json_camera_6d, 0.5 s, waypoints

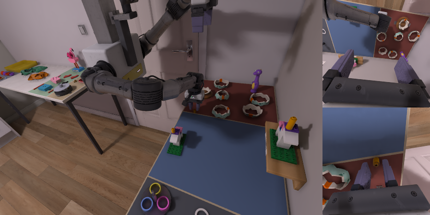R 190 -5 866, 15 77 62, -89 -17 42, 30. L 154 -309 569, 14 77 62, 47 -60 64, 94. Base. Camera 601, -15 -77 -62
{"right": {"position": [0.190, -0.005, 0.866], "rotation": [-0.435, 0.612, -0.660, -0.889, -0.172, 0.425], "gripper": 0.030}, "left": {"position": [0.154, -0.309, 0.569], "rotation": [-0.869, -0.201, 0.452, 0.474, -0.601, 0.644], "gripper": 0.094}, "base": [0.000, 0.000, 0.000]}

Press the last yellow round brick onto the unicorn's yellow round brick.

{"right": {"position": [0.194, 0.013, 0.880], "rotation": [-0.426, 0.614, -0.664, -0.893, -0.168, 0.418], "gripper": 0.000}, "left": {"position": [0.155, -0.309, 0.570], "rotation": [-0.869, -0.201, 0.451, 0.473, -0.601, 0.644], "gripper": 0.094}, "base": [0.000, 0.000, 0.000]}
